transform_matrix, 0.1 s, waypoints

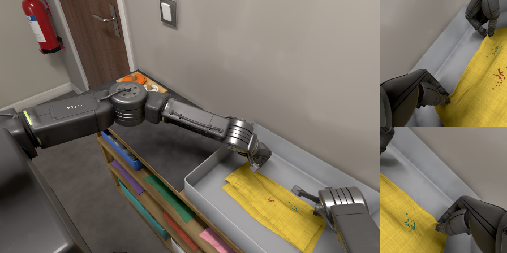R 607 -338 823, 0 0 -100, 100 1 0, 0, tips 13 32 105, 15 43 106, 5 38 52, -8 36 47, -18 36 43. L 608 -141 824, 1 0 -100, -94 33 -1, 0, tips 11 -34 106, 14 -44 106, 5 -38 53, -8 -36 47, -18 -35 43. Base. Camera 154 -286 1402, 52 50 -69, 71 -71 1
right matrix: -0.009 1.000 -0.004 0.607 1.000 0.009 0.002 -0.338 0.002 -0.004 -1.000 0.823; gripper: 0.000; thumb: 0.013 0.032 0.105; index: 0.015 0.043 0.106; middle: 0.005 0.038 0.052; ring: -0.008 0.036 0.047; little: -0.018 0.036 0.043
left matrix: -0.332 -0.943 0.007 0.608 -0.943 0.332 0.004 -0.141 -0.006 -0.006 -1.000 0.824; gripper: 0.000; thumb: 0.011 -0.034 0.106; index: 0.014 -0.044 0.106; middle: 0.005 -0.038 0.053; ring: -0.008 -0.036 0.047; little: -0.018 -0.035 0.043
base: 0.000 0.000 0.000

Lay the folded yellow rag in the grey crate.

right matrix: -0.008 1.000 -0.009 0.610 1.000 0.008 -0.001 -0.338 -0.001 -0.009 -1.000 0.823; thumb: 0.014 0.038 0.102; index: 0.015 0.039 0.103; middle: 0.005 0.038 0.055; ring: -0.008 0.036 0.048; little: -0.018 0.036 0.044
left matrix: -0.330 -0.944 0.006 0.611 -0.944 0.330 0.000 -0.142 -0.002 -0.006 -1.000 0.824; gripper: 0.001; thumb: 0.014 -0.040 0.103; index: 0.015 -0.040 0.103; middle: 0.005 -0.037 0.055; ring: -0.008 -0.036 0.048; little: -0.018 -0.034 0.043
base: 0.000 0.000 0.001
